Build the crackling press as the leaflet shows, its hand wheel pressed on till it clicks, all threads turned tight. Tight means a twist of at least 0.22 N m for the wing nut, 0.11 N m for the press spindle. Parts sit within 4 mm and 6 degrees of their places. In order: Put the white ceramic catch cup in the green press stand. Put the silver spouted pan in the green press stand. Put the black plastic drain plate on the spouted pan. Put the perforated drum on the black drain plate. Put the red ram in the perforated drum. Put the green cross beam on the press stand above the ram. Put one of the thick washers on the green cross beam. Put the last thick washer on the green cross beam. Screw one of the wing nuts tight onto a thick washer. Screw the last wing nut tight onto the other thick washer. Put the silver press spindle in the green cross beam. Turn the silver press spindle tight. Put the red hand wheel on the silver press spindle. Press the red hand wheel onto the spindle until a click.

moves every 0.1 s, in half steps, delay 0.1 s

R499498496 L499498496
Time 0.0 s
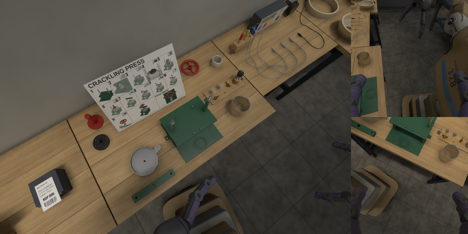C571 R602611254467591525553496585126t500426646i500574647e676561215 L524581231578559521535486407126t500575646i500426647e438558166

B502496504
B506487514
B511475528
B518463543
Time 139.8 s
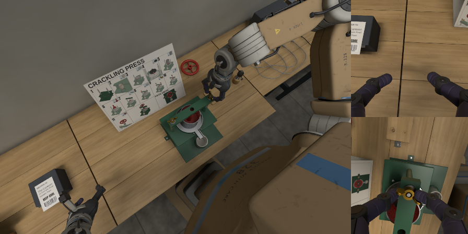C571 R539652329500600500558500418022t500476647i500515648e589565340 L425664234468587539577500564052t500535646i500466647e438590156

R502498501500560500500t500506498i500491496
R502498501500560500500t500510497i500485494e497496497
R502498501501558502500t500511496i500481492e497486490
R502498499502560501500i500482492
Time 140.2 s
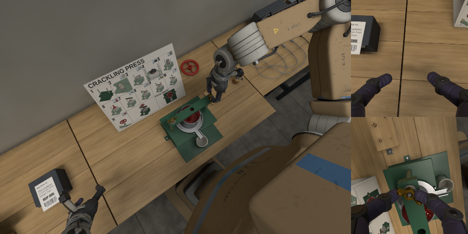C571 R539652329500600500520500402019t500479646i500514648e589565340 L425664234468587539577500564052t500535646i500466647e438590156

R504498501500560500500t500509497
R502498501500560500500
R502498501500560500500
R504498501502560501500e498500499
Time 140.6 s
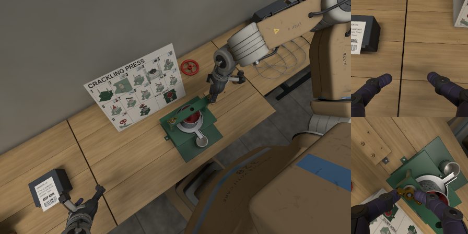C571 R538652328500600500479500402017t500480645i500514647e589566340 L425664234468587539577500564052t500535646i500466647e438590156

R505498503501558502500
R505498503500546500500
R503498503500532500500
R504498501500494500500
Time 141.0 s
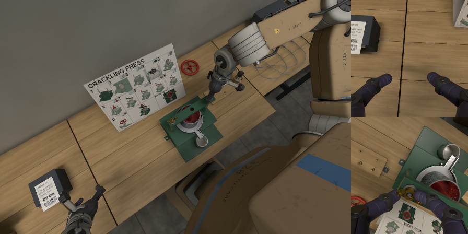C571 R538652328500600500447500415018t500480645i500514647e589566341 L425664234468587539577500564052t500535646i500466647e438590156

hold
hold
R504498501
hold
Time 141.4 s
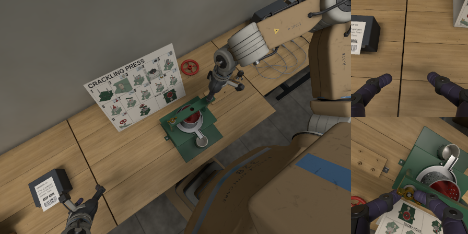C571 R538652328500600500451500413017t500480645i500514647e589566341 L425664234468587539577500564052t500535646i500466647e438590156

Ri500483493
Rt500505498i500489495
R504496501t500499500i500501499
Rt500496501i500509500
Rt500495501i500510500
Ri500510500
Rt500497500
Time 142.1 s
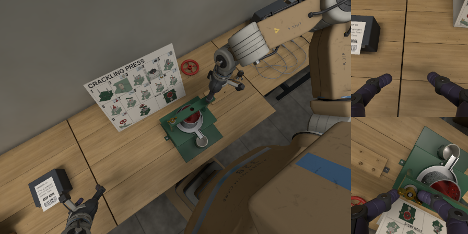C571 R539652328500600500451500413031t500476646i500523647e589566341 L425664234468587539577500563052t500535646i500466647e438590156

Rt500499500i500502500
Ri500499500
R502494499t500494500i500505500
R504480499t500489500i500511500e503482489
R504464499e509466481
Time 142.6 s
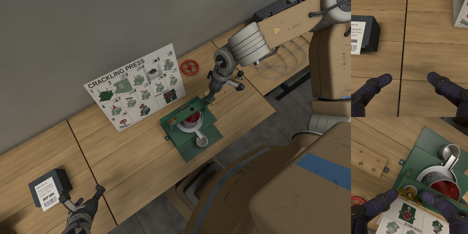C571 R538651328500600500451500413039t500472646i500527647e590565340 L425664234468587539577500564052t500535646i500466647e438590156

R511456501500492500500e518466482
R520460504500480500500e524476489
R539486513498460501500e536492502
R556512525498438501500
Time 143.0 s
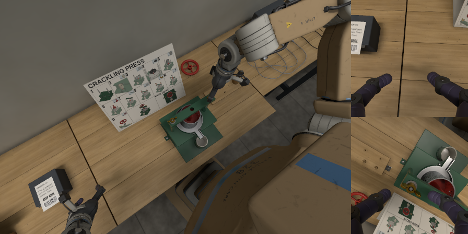C571 R541644329500600500459500409055t500464646i500536647e595559337 L425664234468587539577500564052t500535646i500466647e438590156

R565532543500420500500
R567542557502410499500
R567550570502402499500
R563556577502400499500
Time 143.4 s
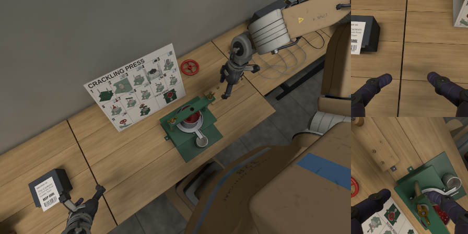C571 R553651339500600499515499401055t500464646i500536647e607565342 L425664234468587539577500563052t500535646i500466647e438590156

R562556582502400499500
R564554583502400501500
R563558584502400501500e542558521
R558564581504402501500e533562519
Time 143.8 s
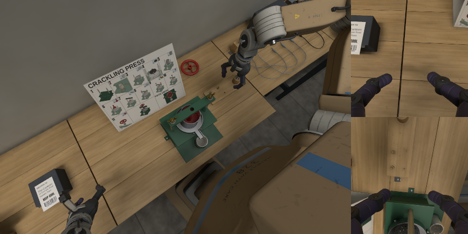C571 R566663355499600499575500434055t500464646i500536647e617575346 L425664234468587539577500563052t500535646i500466647e438590156

R557558579504406501500e527558515
R563546579502406501500e530552510
R574516574502414499500e536534502
R580492566502426499500e534510494
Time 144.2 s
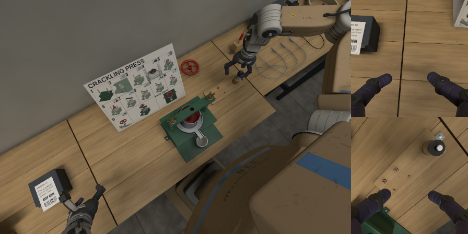C571 R578674371499600499600501494055t500464646i500536647e624585348 L425664234468587539577500563052t500535646i500466647e438590156

R572488554502442499500e527506494
R553502536502458499500
R529518521502476499500
R511524507
